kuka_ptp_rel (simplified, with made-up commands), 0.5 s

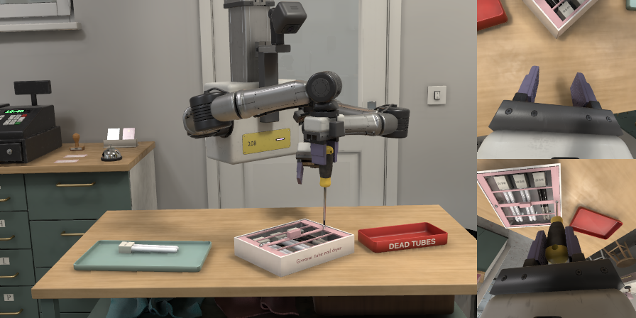R joints 102 30 -88 63 -85 102 -155, 654 -244 224, 0 0 -100, -14 99 0, 31. L joints 87 11 -86 107 -123 66 51, 483 -138 126, 41 -50 -76, -77 -64 1, 56. Torso joints 250. Base. Camera 1667 -1161 496, -82 54 -19, 55 83 -3

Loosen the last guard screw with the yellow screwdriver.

R: PTP_REL {A1 1.63, A2 2.90, A3 0.08, A4 -2.69, A5 -0.29, A6 1.70, A7 6.30}
R: GRIP(21.4)
L: PTP_REL {A1 0.00, A2 -0.05, A3 0.01, A4 -0.08, A5 0.00, A6 -0.03, A7 -0.03}
